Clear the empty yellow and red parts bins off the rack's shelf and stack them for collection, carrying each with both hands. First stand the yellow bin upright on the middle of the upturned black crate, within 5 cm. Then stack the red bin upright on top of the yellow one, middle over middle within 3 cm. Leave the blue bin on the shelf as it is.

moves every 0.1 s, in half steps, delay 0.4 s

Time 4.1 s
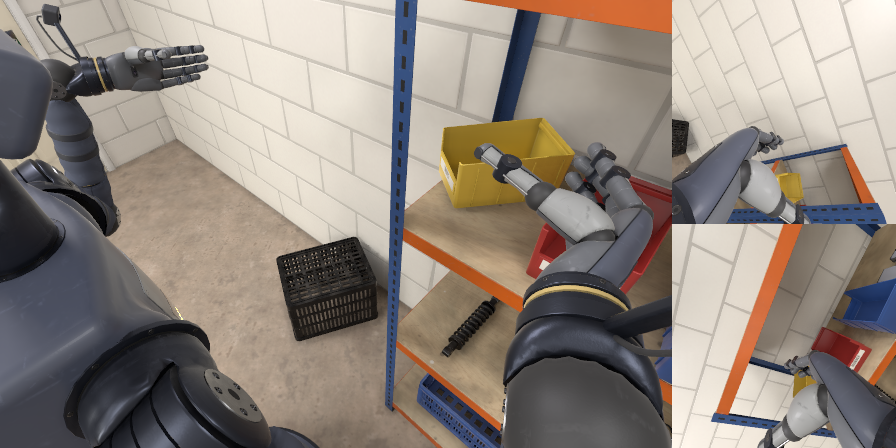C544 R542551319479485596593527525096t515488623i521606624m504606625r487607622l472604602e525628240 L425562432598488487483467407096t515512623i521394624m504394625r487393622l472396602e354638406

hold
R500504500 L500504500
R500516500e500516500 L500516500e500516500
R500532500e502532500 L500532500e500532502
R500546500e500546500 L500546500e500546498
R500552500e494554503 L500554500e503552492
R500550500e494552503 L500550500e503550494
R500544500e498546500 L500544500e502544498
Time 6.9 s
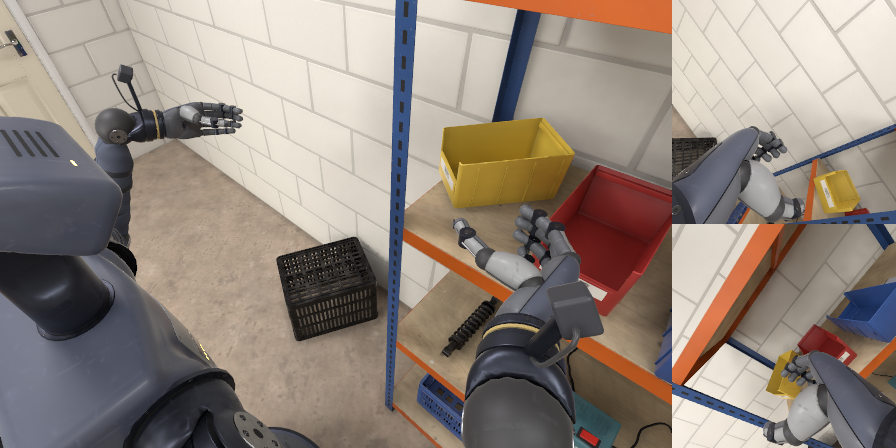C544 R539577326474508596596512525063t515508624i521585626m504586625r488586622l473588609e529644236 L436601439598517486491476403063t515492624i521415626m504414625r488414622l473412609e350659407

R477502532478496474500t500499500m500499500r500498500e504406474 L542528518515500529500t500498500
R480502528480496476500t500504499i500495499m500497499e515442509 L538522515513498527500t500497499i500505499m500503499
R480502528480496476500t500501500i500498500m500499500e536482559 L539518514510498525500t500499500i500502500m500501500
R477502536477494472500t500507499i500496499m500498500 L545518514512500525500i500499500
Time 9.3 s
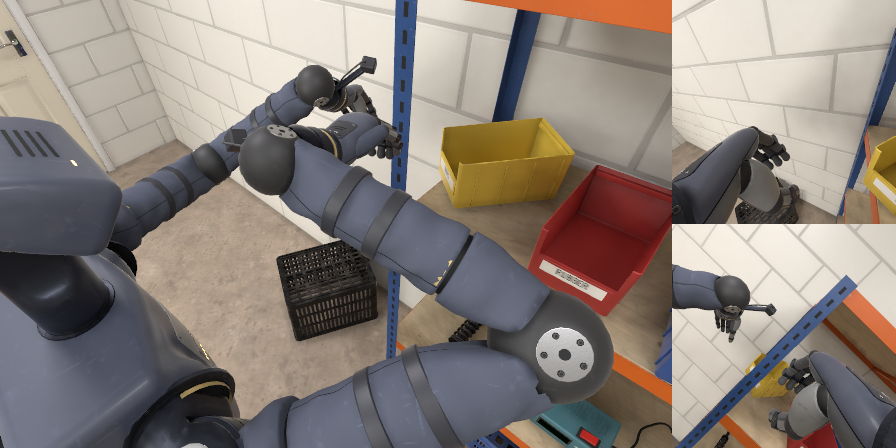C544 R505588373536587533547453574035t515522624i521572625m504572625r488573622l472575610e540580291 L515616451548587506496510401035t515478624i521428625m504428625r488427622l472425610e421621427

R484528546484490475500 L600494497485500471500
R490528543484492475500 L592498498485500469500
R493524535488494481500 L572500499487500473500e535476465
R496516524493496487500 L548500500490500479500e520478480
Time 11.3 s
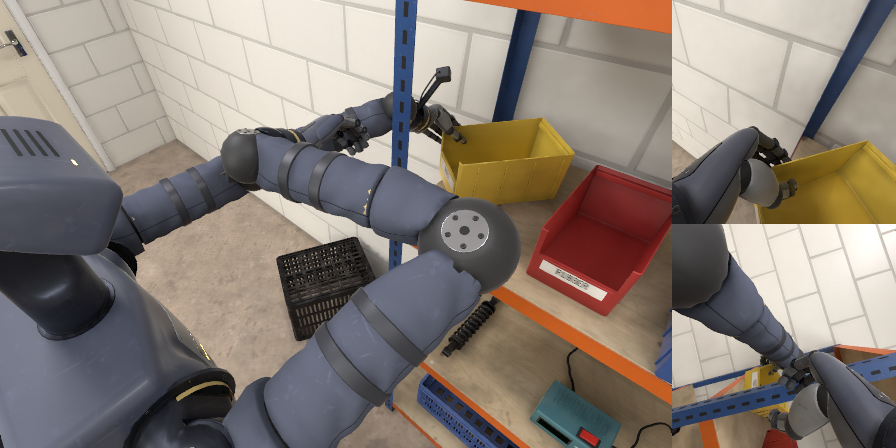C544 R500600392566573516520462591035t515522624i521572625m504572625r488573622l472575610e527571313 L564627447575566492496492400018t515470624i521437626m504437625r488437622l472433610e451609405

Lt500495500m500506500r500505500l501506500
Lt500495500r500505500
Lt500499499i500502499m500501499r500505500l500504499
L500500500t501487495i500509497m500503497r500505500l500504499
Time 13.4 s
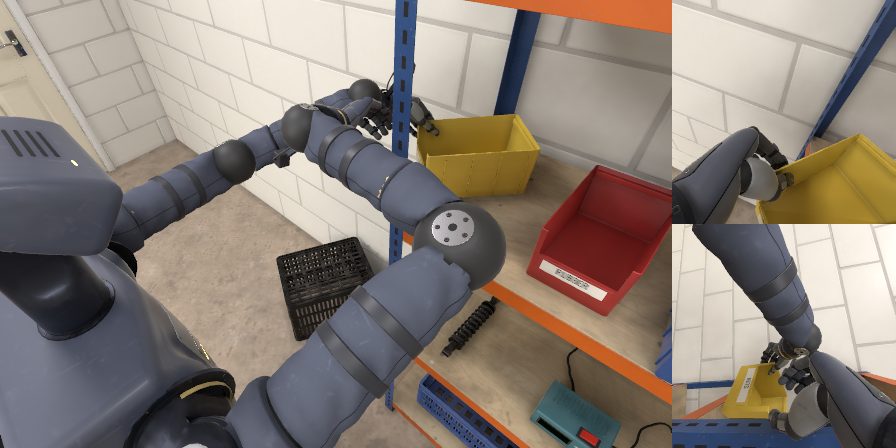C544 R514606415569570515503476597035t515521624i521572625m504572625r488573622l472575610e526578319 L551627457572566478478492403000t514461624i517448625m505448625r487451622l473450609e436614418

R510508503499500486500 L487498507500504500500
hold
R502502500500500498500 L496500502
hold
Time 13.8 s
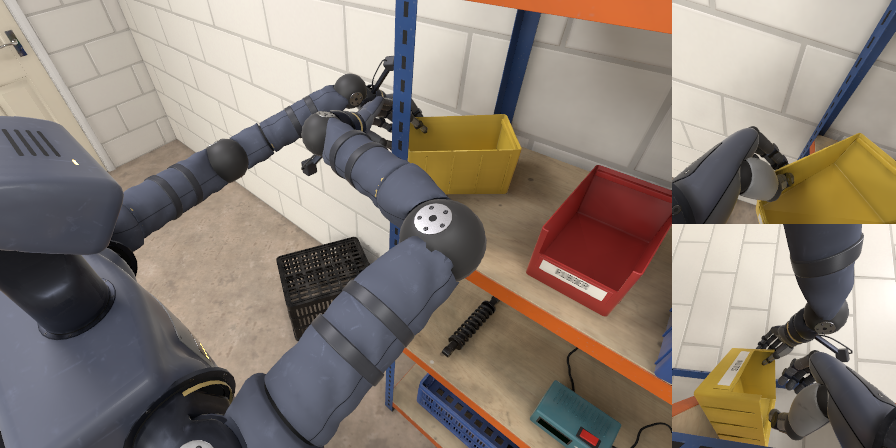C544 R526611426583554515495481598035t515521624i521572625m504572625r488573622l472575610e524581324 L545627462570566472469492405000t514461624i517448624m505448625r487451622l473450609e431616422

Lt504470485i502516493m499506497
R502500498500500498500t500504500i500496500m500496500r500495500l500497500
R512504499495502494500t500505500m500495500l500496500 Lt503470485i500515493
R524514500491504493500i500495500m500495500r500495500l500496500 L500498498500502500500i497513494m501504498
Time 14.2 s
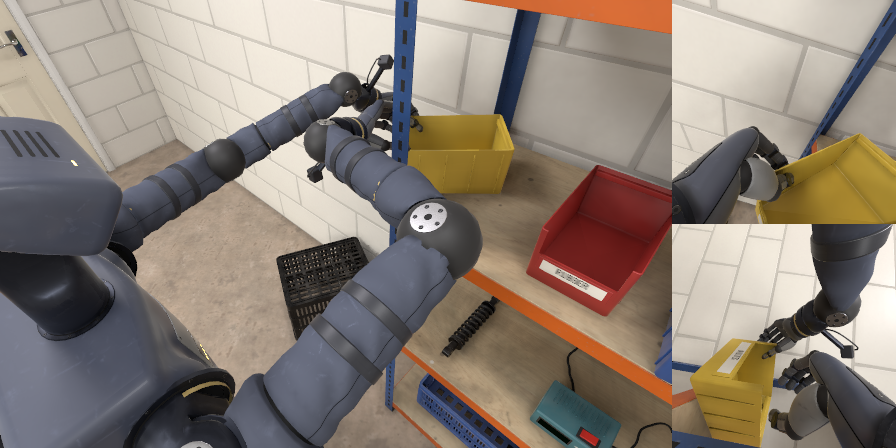C544 R527612426586549514494483598035t515521624i521572625m504572625r488573622l472575610e524582324 L543627463569566470467492406000t514461624i517448624m505448625r487451622l473450609e430616422

R526530500489504493500t500504500i500496500m500495500r500495500l500495500e495500507
R524546500491504493500t500503500i500496500m500495500r500495500l500495500e491498509 Li500515493m501505498r501505498
R520550502493502493500t500503500i500495500m500495500r500495500l500495500e493506511 L500498500
R516550503495502494500t500504500i500495500m500495500r500495500l500494500 Lt501470485i497513494
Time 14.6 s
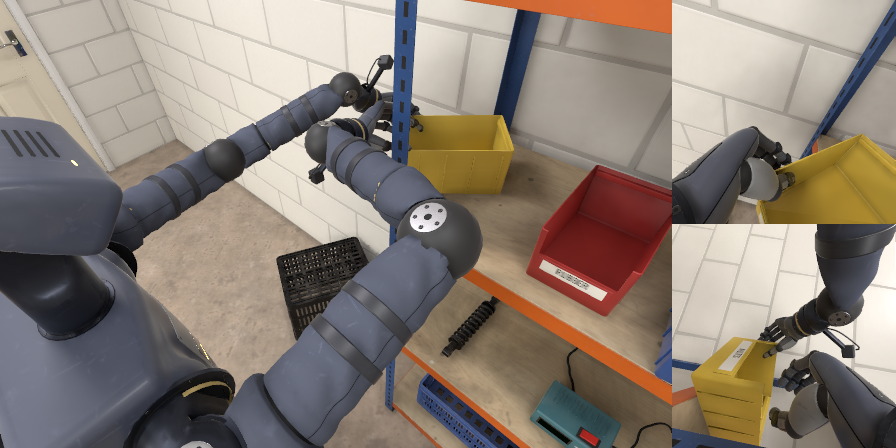C544 R528612426587548514493483598031t515524624i521570625m504570625r488570622l472573610e523582325 L543627463569566470468492406000t516461624i523448625m503449625r487451622l473450609e430616423

R514542501t500504500i500495500m500495500r500495500l500494500
R510530499498500498500t500504500i500495500m500495500r500494500l500494500
R504514498t500504500i500495500m500494500r500494500l500494500
R500504498t500504500i500495500m500494500r500494500l500494500
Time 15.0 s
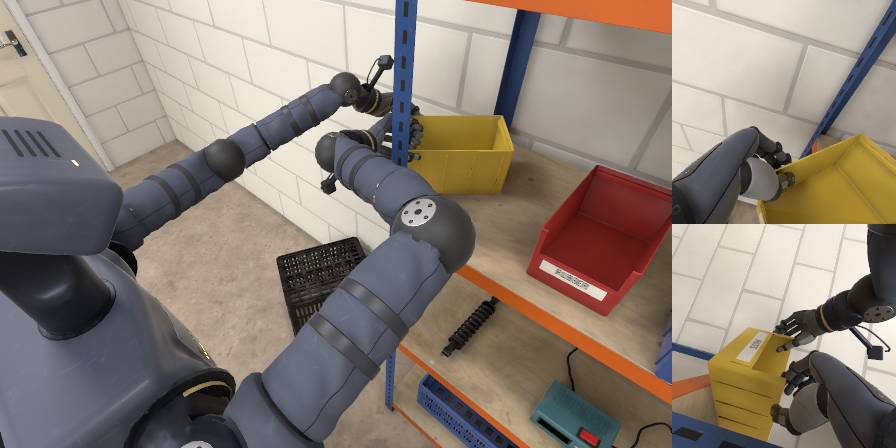C544 R534621426590543508496491600019t515529624i521563625m504563625r488563622l472566610e522582326 L543627463569566470467492406000t517461624i524448625m504449625r487451622l473450609e430616422

Rt500504500i500495500m500494500r500495500l501494500
Rt500504500i500495500 Lt500470485i497514493r501505497
Rt500504500m500500499r500500499
Rt500501500i500498499m500498499r500498499l500497499
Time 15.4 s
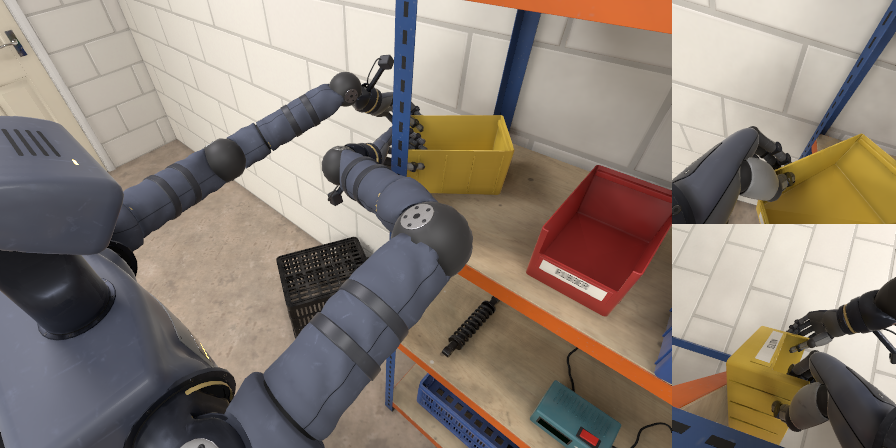C544 R537628427591541506496493600008t515533624i521557625m504556626r488556622l472558610e522586328 L543627463569566470467492406000t516461624i523448625m504448625r487451622l473450609e430616422

Rt501512496i499492497m500495498l500496500
Rt502523490i499487494m501491496r501497499l500497500
Rt503530485i498483492m501490495r501495498
Rt503528486
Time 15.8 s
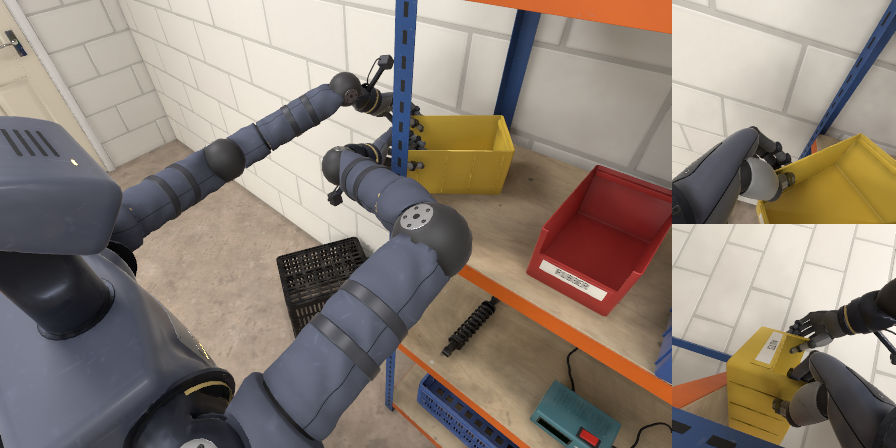C544 R536628427591541506496493600001t515537625i521553626m504552626r487552622l473553610e522586328 L543627463569566470467492406000t516461624i523448625m504449625r487451621l473450609e430616422

Rt503528486i496483492m500489494
Rm500490495
R498498498r501495498 L500496500
R500480498 L498480500
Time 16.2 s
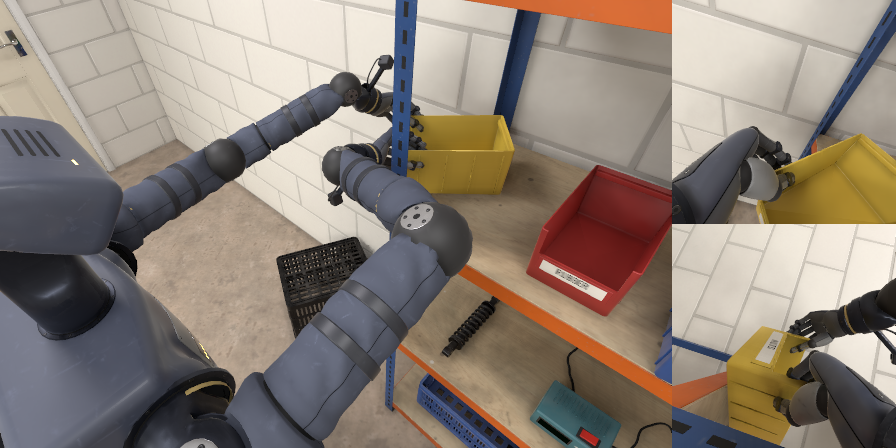C544 R537628427591541506496493600000t516539624i523551625m505551626r488552622l473549609e522586328 L543627463569566470467492406000t516461624i524448625m504449625r487451621l473450609e430616422

R496464500 L494464501500498500500e496476504
R480458506502496500500 L472458507500494500500
R461464512502490500500 L445464515500490500500
R438476520500484500500 L416476526498486498500t499470485i496515493m500503498
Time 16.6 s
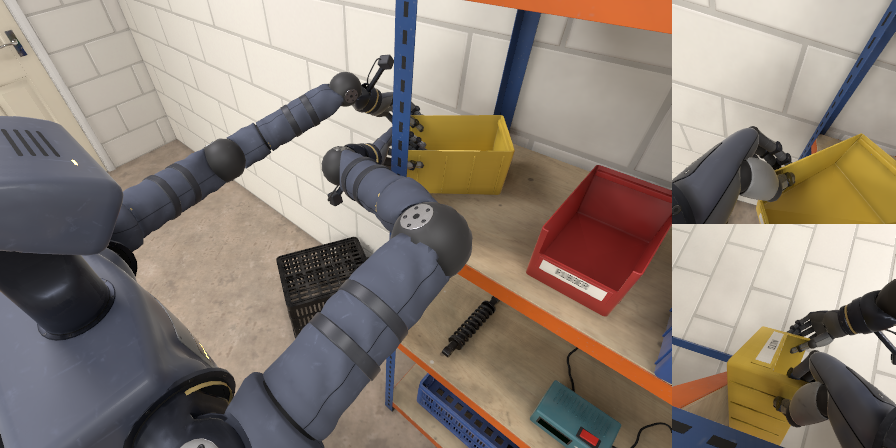C544 R537628427591541506496493600000t515539624i521551625m502551626r487551622l473549609e522586328 L543627463569566470467492406000t516461624i524448625m504449625r487451621l473450609e430616422

R422486527500482498500 L398486531498482498500
R416492530502482498500 L391494534498482498500
R416494530502482500500e476506524 L391494532500482498500e402514529
R418494528500480500500e484530526 L392494530500482500500e404508521
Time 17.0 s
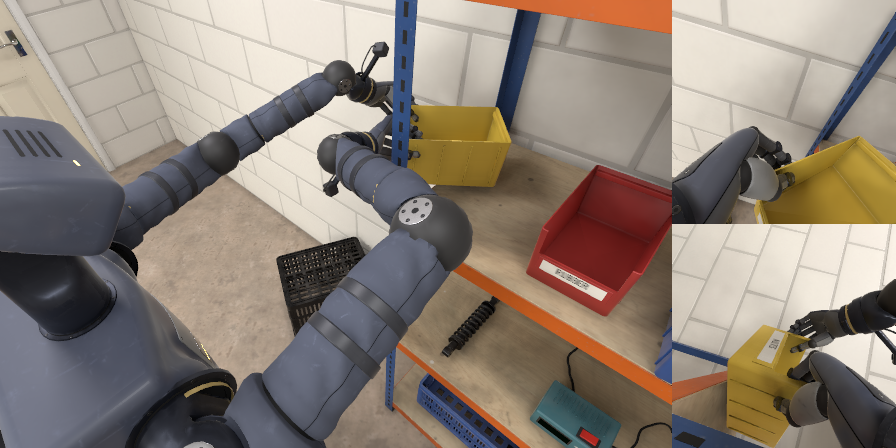C544 R533621428590542510493493599000t515539624i521551625m502551626r488551622l473549609e521582327 L538620465569567474471492405000t516461624i524448625m504449625r487451621l473450609e425613426

R420496525502480500500e490548525 L392496528498480500500e409506512
R422498525502480500500e486538525 L392498526498480500500e408506508
R424498527502478498500 L390498526498478500500e408504502
R422500529502474498500t503527487m503489494r501493497 L388502526498476500500e411502498
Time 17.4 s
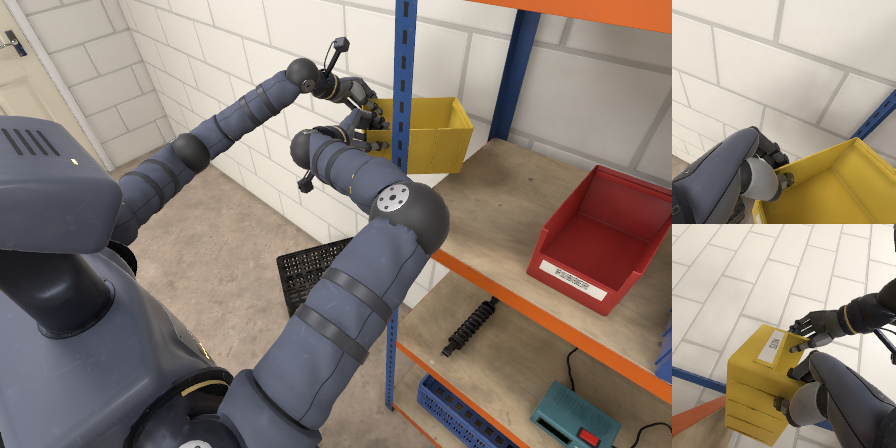C544 R515619435588542522479493598000t515539624i521551625m502551626r488552622l473549609e516581332 L515618472573566483484492402000t514460624i519447625m504448624r487451621l473450609e405617433

R427506531502472500500 L390504524500474498500
R431512531502470500500 L392510522500470498500
R435518532502470500500m498490495 L393518520500468500500
R439526534502468500500 L397528520498468500500
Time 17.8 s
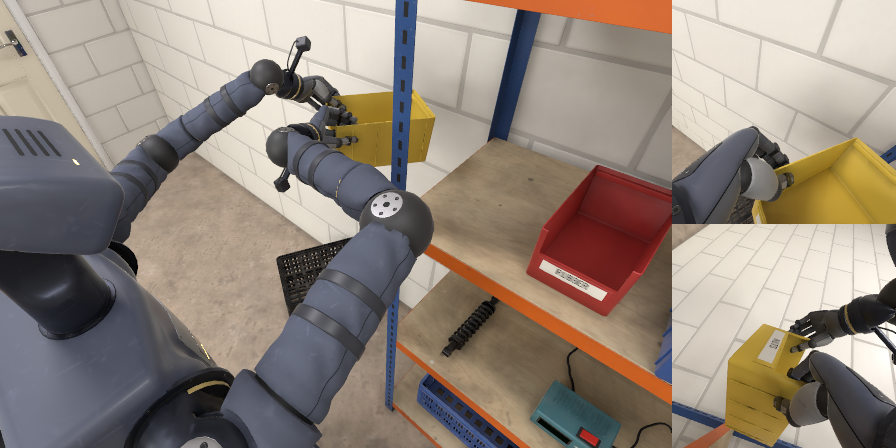C544 R501619441584542533466493594000t515539624i521551625m502551626r488552622l473549609e512588337 L495618478574566493498492400000t514460624i519447625m504448624r487451621l473450609e386618435

R441536538502464500500 L399536519498466498500
R448548541502462500500 L403546519500464498500
R454556544502462500500 L411554516500462500500i500517492m501503499r502505498
R462560546500462500500 L423560515500464500500e458496482
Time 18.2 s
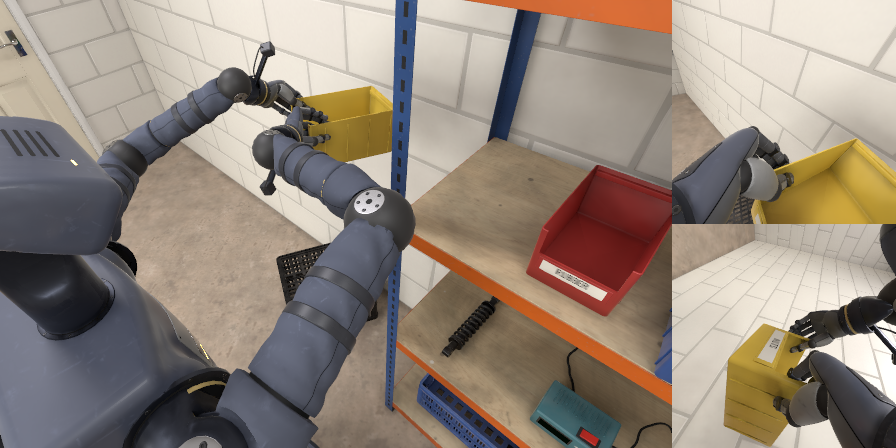C544 R483621450574542552445493583000t516539624i521551625m507551626r487551622l473549609e507590341 L469620484574566511522492403000t514460624i519447625m504448624r487451621l473450609e367619433

R470562543500464500500i499484493m501489494r501492496 L435560514500466500500e466496485
R479552536502472500500 L451550511500472500500t499470485i497516492r501504498
R488538527502480502500 L469536507500480500500
R495520513502488502500 L484520501
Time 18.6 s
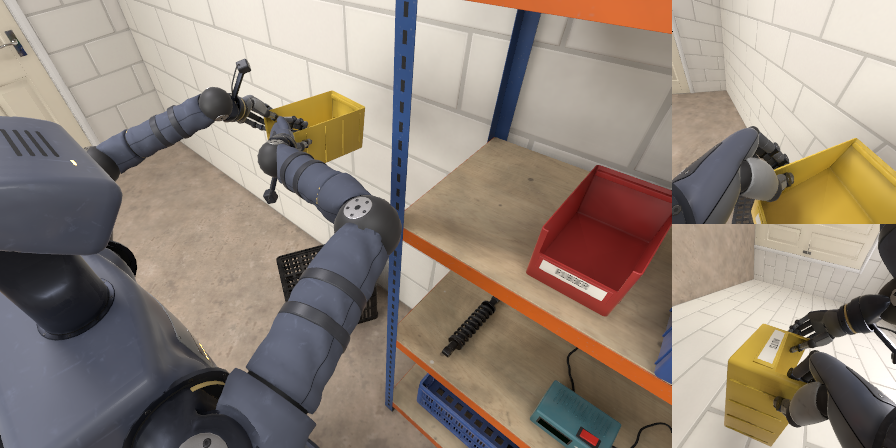C544 R470631460558542570425493566000t515539624i521551625m504551626r487551623l473549609e504597345 L448630490569566530547492412000t515460624i520447625m504448625r487451621l473450609e353619428

L496506498500498498500
R502498498
hold
hold
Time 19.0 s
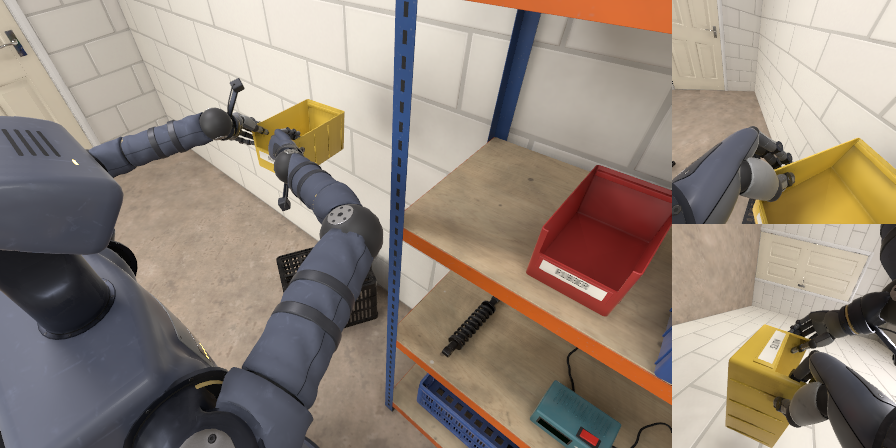C544 R465642469542542580413494549000t515539624i517551625m505551626r487550622l473549609e498603348 L436641493560566544564492424000t516461624i526448625m504448625r488451621l473450609e349619426

R500502500 L500502498
R500508500e500510500 L500508498t499470485i493517492m500503500r500503498e496508498
R502516498e500518500 L500516498e498518498
R502522498e502526500 L500522498e498526498
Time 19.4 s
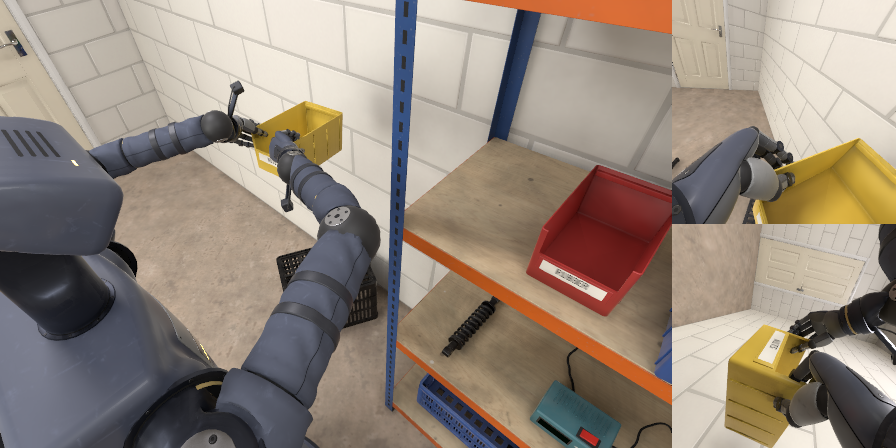C544 R464643469540542581412493547000t515539624i517551625m505550626r487550622l473549609e497604349 L436642493560566545565491425000t516461624i526448625m504448625r488451621l473450609e348619426

R502528500e502534500 L500528498e498530498
R500536500e502544500 L500536498e496532498
R500542498e504550500 L500542500e496536498
R500542498e504550500 L500542500e496538498
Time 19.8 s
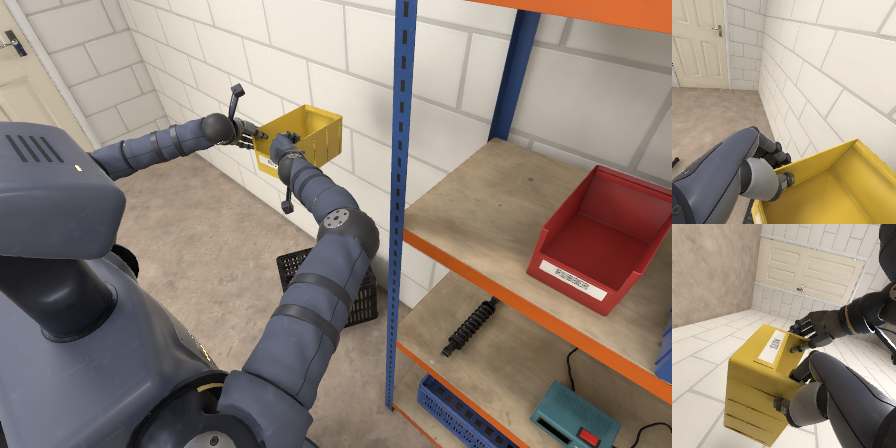C544 R464646469540542581412493547000t515539624i517551625m505551626r487551622l473549609e497606349 L436645493560566545565491425000t515461624i522448625m504448626r488451621l473450609e348621426

R502538500e502548500 L498540498e498538498
R500532498t502528487r502492496e502540500 L498534498e498534498
R500526498e502534500 L498526498e498528500
R502532498e502540500 L500532498e498534500
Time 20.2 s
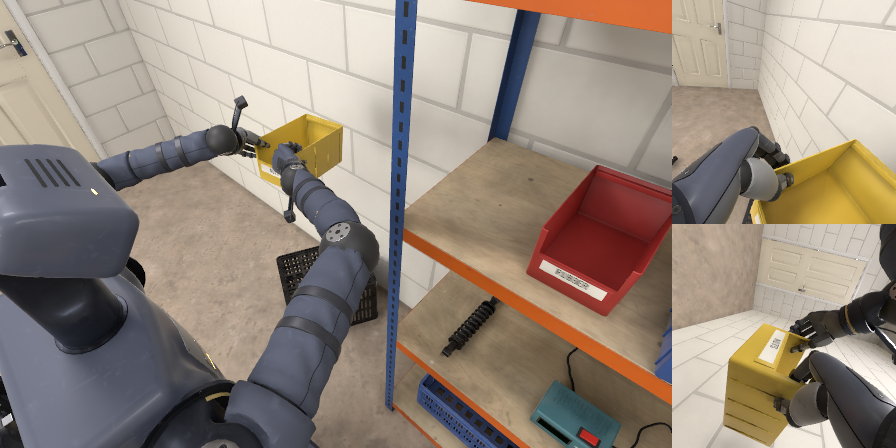C544 R464654469540542581412493547000t515539624i517551625m505551626r487551622l473549609e497614349 L436653493560566545565492425000t514460624i521447625m504448626r488451621l473450609e348629426

R502540498e502548500 L500542498t502470485m500504497r501502499e498542498
R502536500i502483492e504544500 L500538498e498538498
R502532500e502540500 L498530498e498532498
R500528498i501485493e502538500 L498528498e498530500
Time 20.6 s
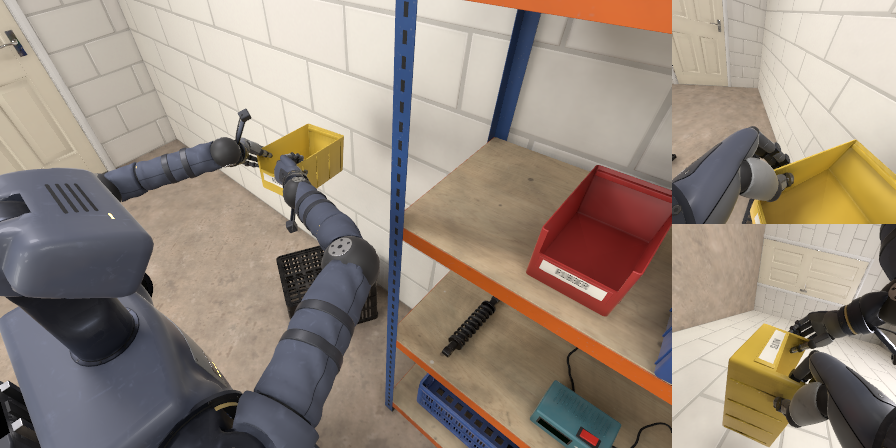C544 R464662469540542581412493547000t515539624i517551625m505551626r487551622l473549609e497622349 L436661493560566545565492425000t514460624i521447625m504448626r488451621l473450609e348636426

R500534496t501528487i498488494e502542500 L498534498e498536500
R502540498e502546500 L500540498m501504499r500501499e498542498
R502536500i500485493r502491495e502544500 L500538498e498538498
R502532500e502542500 L500534500e498534500
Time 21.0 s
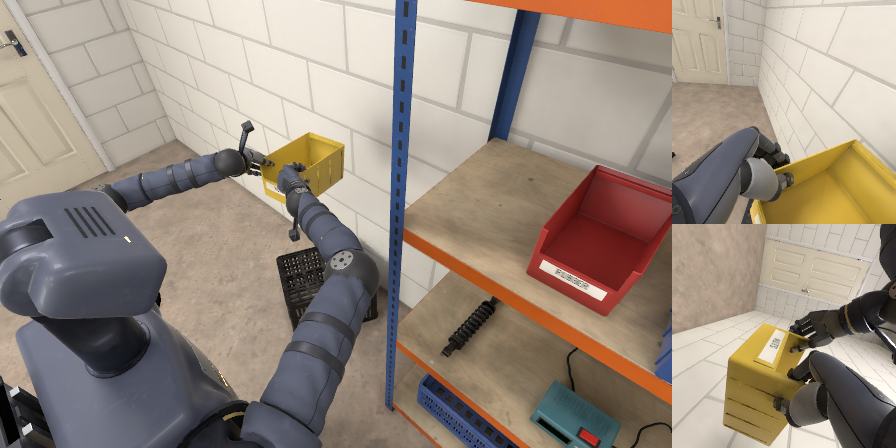C544 R464669470540542581412493547000t516539624i520551625m505551626r487551622l473549609e497630349 L436668493560566545565492425000t514460624i521447625m504448625r488450621l473450609e348645426

R500538498e502546500 L498538498e498538500
R500542498t501527487i500486494e502550500 L498542498e498542498
R502534500e502542500 L498534498e498536498
R502532500i498488495e502538500 L500532498i498518491r500501500e498532500
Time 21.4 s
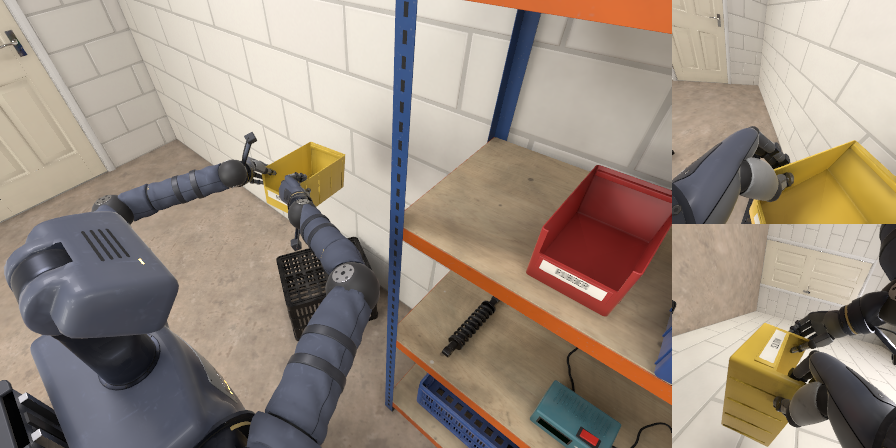C544 R464679469540542581412493547000t516539624i519551625m505551626r487551622l473549609e497638349 L436678493560566545565492425000t514460624i521447625m504448626r488450620l473450609e348653426

R502538498i495491496e502546500 L500538498e498538500
R500540498e502548500 L498538498e498544498
R502536500i498487495e502544500 L500538498t502470485i496519490m500505498e498540498
R502534500i498486494r503490495e502542500 L500536498e496534498
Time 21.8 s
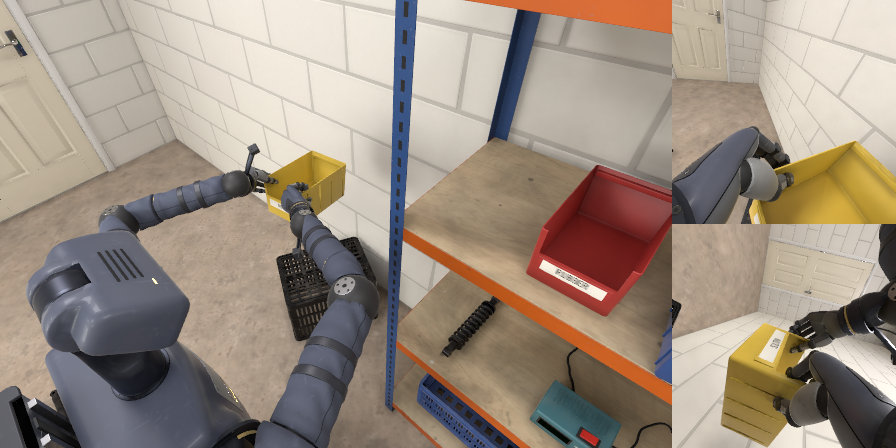C544 R464686469540542581412493547000t516539624i524551625m505551626r486550622l473549609e497647349 L436686493560566545565491425000t514460624i521447625m505448626r488450620l473450609e348662426

R502536500e502542500 L500536498e496536498
R500536498e502542500 L498534498e496536498
R500536498t501527488i501485493r502491495e502546500 L498538498e496538498
R500538500e502548500 L500540498e496542498
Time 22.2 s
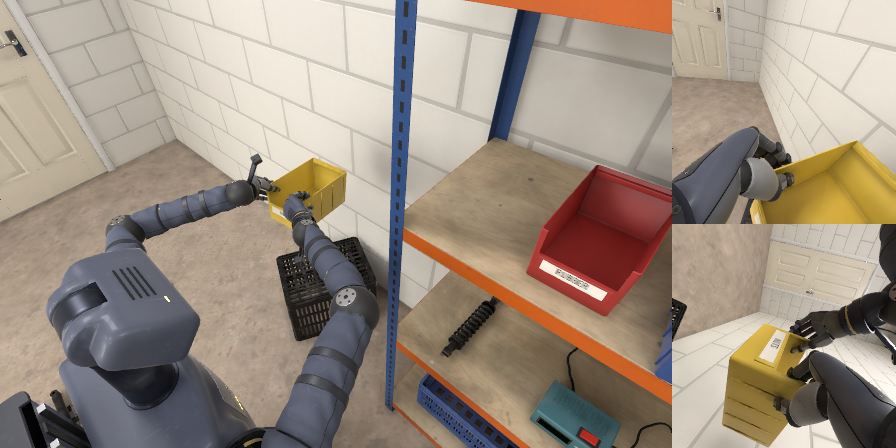C544 R464695469540542581412493547000t516539624i521552625m505551626r486550622l473549609e497656349 L436694493560566545565492425000t515460624i524448625m505448626r488450621l473450609e348670426

R502540500e502546500 L500540500e498542498
R500536498i496490496r501492495e502542500 L500534500e498536498
R500532498e502540500 L498530498e496530498
R500534498e502540500 L498532498e496532498
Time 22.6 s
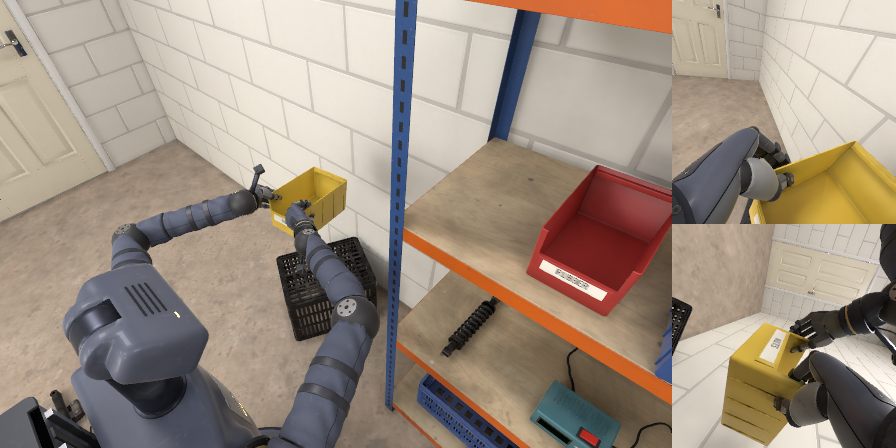C544 R464704469540542581412493547000t516539624i520551625m505551626r488551622l473549609e497664349 L436703493560566545565492425000t514460624i521448625m504448626r488450621l473450609e348679426

R500532500i498486494e502538500 L500532498e498534500
R502536500e502542500 L500536498e498538500
R500540498e502548500 L500542498e498542498
R500538498e502544500 L500540498e498538498
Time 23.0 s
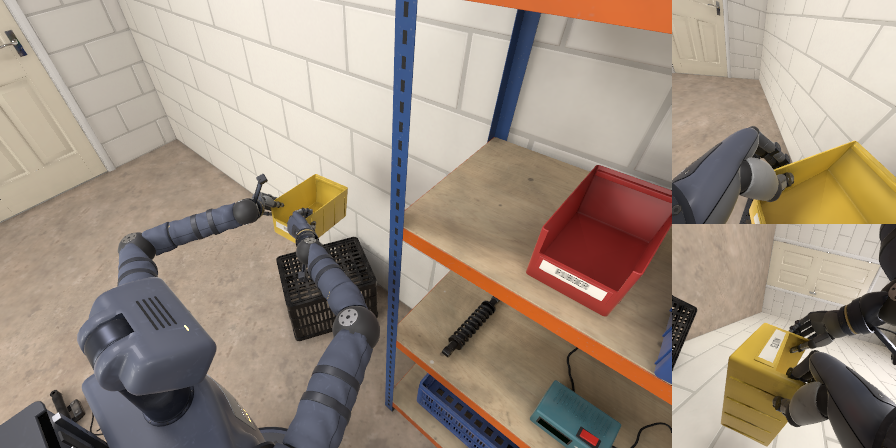C544 R464713469540542581412493547000t516539624i522552626m505551626r488551622l473549609e497673349 L436712493560566545565492425000t514460624i521448625m504448626r488450621l473450609e348687426

R502534500e502540500 L500534500t504470485r500500501e496534498
R500532500e502540500 L500532498e498534500
R500530500e502540500 L498530498e498538500
R500526498e502534498 L498526498r500502499e498538498
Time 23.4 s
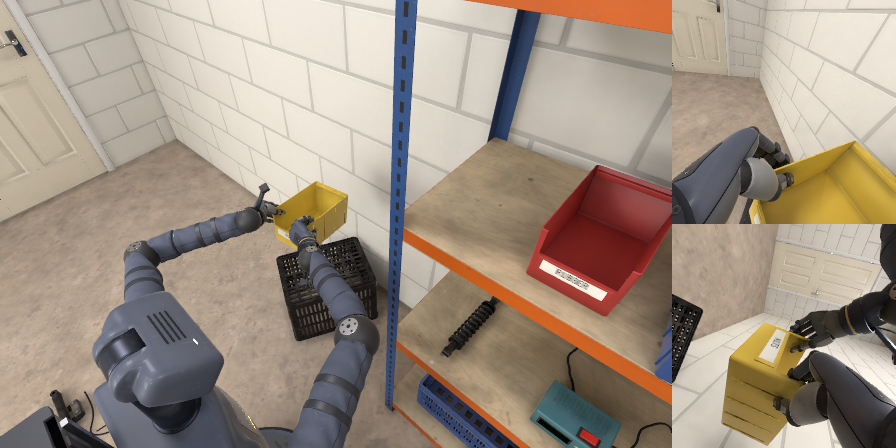C544 R464721469540542581412493547000t516539624i520552626m505551626r488551622l473549609e497681349 L436720493560566545565492425000t514460624i521448625m504448626r488450621l473450609e348696426

R500518498e502526500 L500518498e498526498
R502510500e502518500 L500510498e498512498
Re502512500
hold
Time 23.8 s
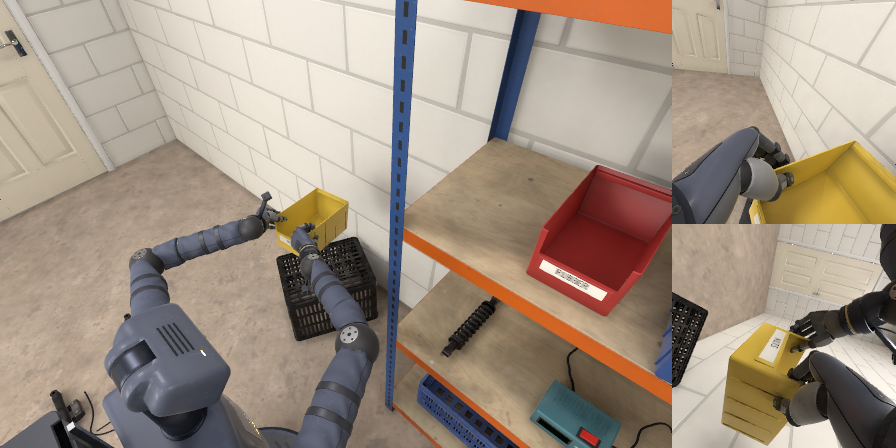C544 R464729469540542581412493547000t516539624i520552626m505551626r488551622l473549609e497689349 L436728493560566545565492425000t515460624i521447625m504448626r488449622l473450609e348704426

hold
hold
L500500500
R500504498e502512500 L500504500e498502500
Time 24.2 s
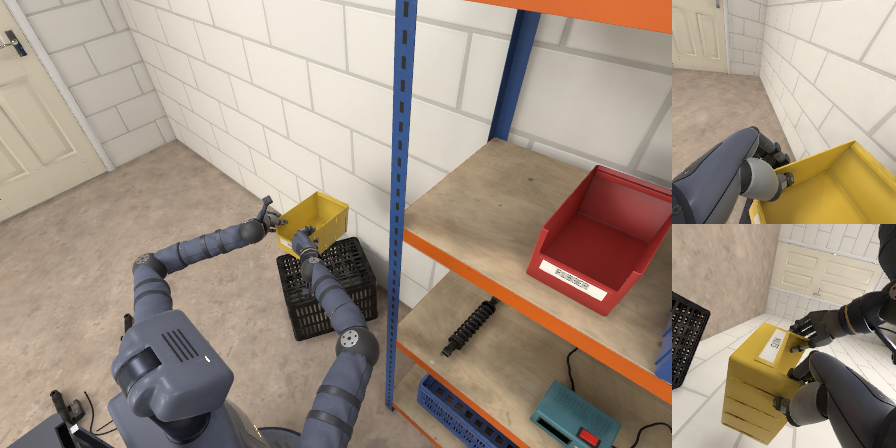C544 R464732469540542581412493547000t516539624i520551626m505551626r488551622l473549609e497692349 L436731493560566545565492425000t515460624i521447625m504448626r488450621l473450609e348708426

R500512500 L500512498e496512498
R500520500e502526500 L498520498e496520498
R500524500e502532500 L500526498e498524498
R500532498e504540500 L500532498e498532498
R502538500e504544500 L500538500e496534498
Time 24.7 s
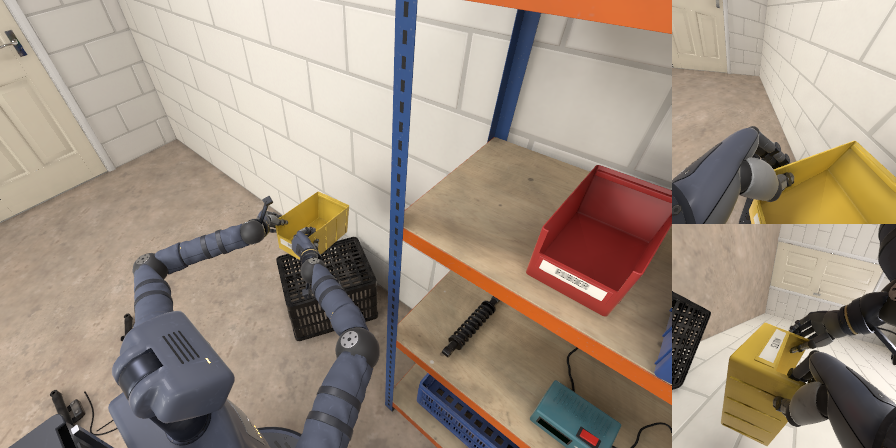C544 R464733469540542581412493547000t516539624i520552626m505551626r488551622l473549609e497692349 L436732493560566545565492425000t515460624i521448625m504448626r488450621l473450609e349708426

R500546500e502552500 L500546498e496538498
R500546500e502552500 L500546500e496540498
R500542498e504550500 L500542498e498540498
R502532498e504540500 L500532498e498536498
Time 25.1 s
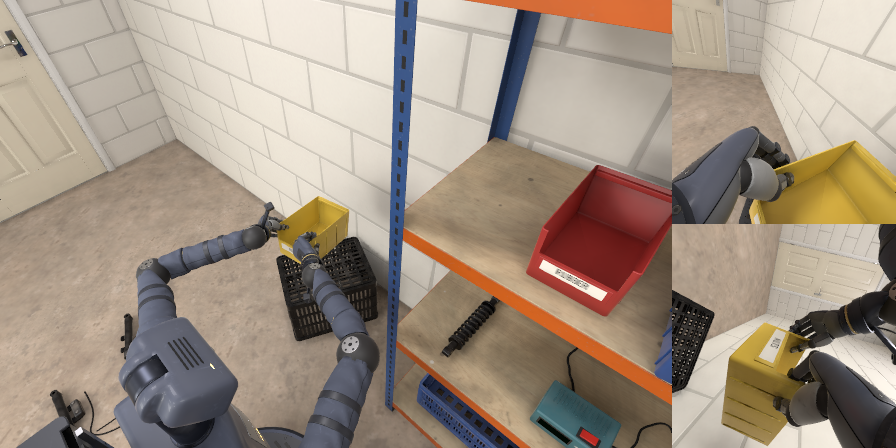C544 R464739469540542581412493547000t516539624i520551626m505551626r488551622l473549609e497698349 L436738493560566545565492425000t515460624i521447625m504448626r488450621l473450609e348714426

R502526500e502534500 L500528498e496530498
R500532500e502538500 L498532498e496532498
R500534500m500488493r501492496e502542500 L498534500e496534498
R500534500e502542500 L500534500e498534500
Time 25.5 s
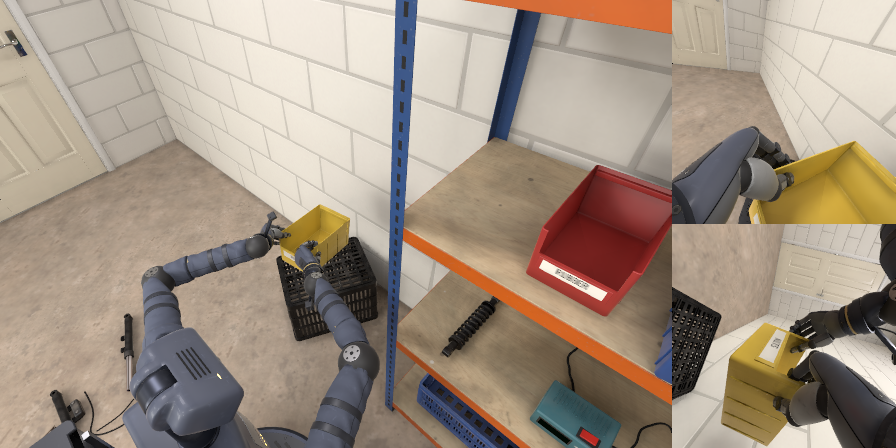C544 R464749469540542581412493547000t516539624i520551626m505551626r488551622l473549609e497708349 L436748493560566545565492425000t515460624i521447625m504448626r488450621l473450609e348723426

R502538498m498487492e502546500 L500540498e498540498
R500536498m497484490e502544500 L498536498e496538498
R502538500e502544500 L498538498e496538498
R502540500m498486491e502548500 L500538500e496542498
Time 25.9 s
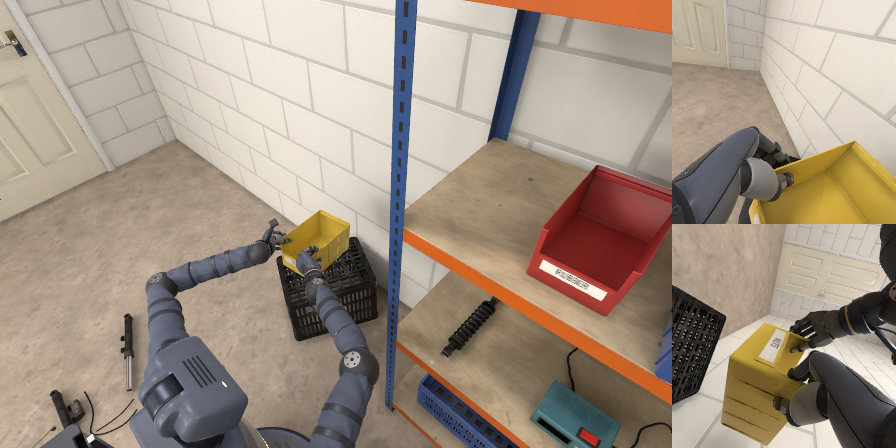C544 R464757469540542581412493547000t516539624i520551625m508551626r488551622l473549609e497716349 L436756493560566545565492425000t515460624i521448625m504448626r488450621l473450609e348730426

R502540500m500490494e502548500 L500540500e498542498
R502534500e502540500 L500534500e498536498
R500528498m501491495e502536500 L498530498e496530498
R500534498m503494497e502544500 L498536498e496534498
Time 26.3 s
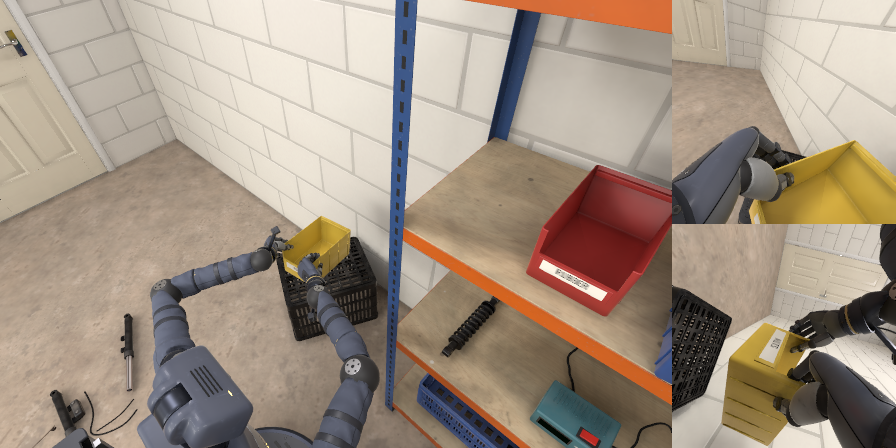C544 R464766469540542581412493547000t516539624i520551625m504550626r488551622l473549609e497724349 L436765493560566545565492425000t515460624i521447625m504448626r488450621l473450609e348739426

R502540500e502548500 L500540498e496538498
R502538500m501491495e502546500 L500538500e498538498
R500532500t501526488m501489494r501492495e502540500 L500532500e498534498
R500526500e502534500 L498526498e496528498
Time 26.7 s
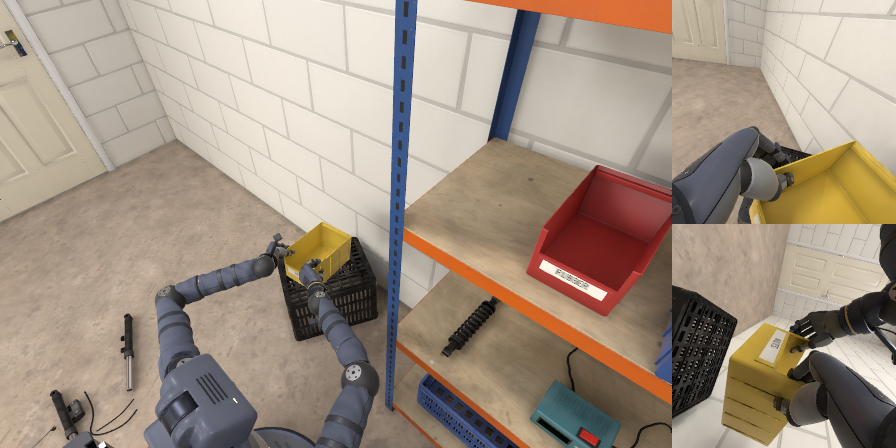C544 R464772469540542581412493547000t515539624i520551625m502551626r488551622l473549609e497732349 L436772493560566545565492425000t515460624i521448625m504448626r488450621l473450609e348747426

R500530498e502536500 L498530498e496530498
R500534498e504540500 L500534498t504471486i498520490m500506497r500501500e496534498
R502532500m500488493e502540500 L500534500e498534500
R502534500e502544500 L500534500e498536500
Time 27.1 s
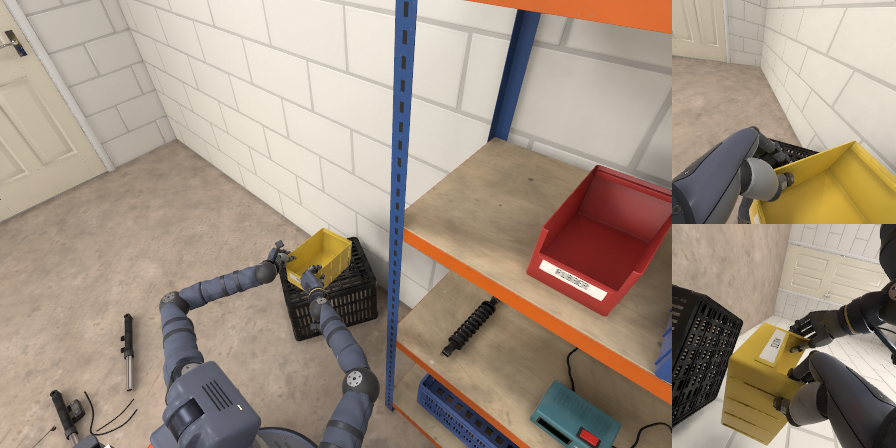C544 R464782469540542581412493547000t516539624i520551626m505551626r487551621l473549609e497741349 L436781493560566545565492425000t515460624i521447625m504448626r488450621l473450609e349756426

R500540500m498486492e502548500 L498538498e496542498
R500544500m497484490r501493496e502550500 L498544498e496544498
R500542500m498485491e502550500 L500544500e498544498
R502536500m500489493e502544500 L500536500e498538498
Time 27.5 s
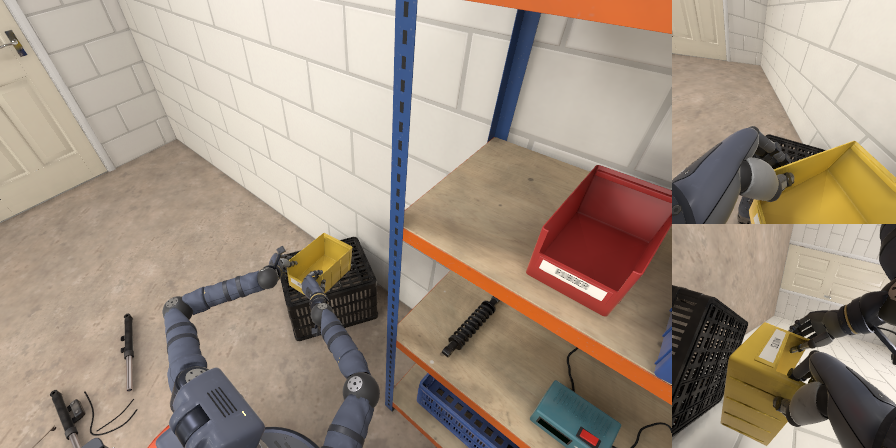C544 R464789469540542581412493547000t516539624i520551625m508551626r487551621l473549609e497748349 L436788493560566545565492425000t515460624i521448625m504448625r487450622l473450609e348763426

R502534500m501492496e502542500 L500534498e496534498
R500538498m500490494e502544500 L500538498e496536498
R500538500m499487492e502544500 L500538500e496538498
R500534500m500490495e502542500 L500534500e498538498
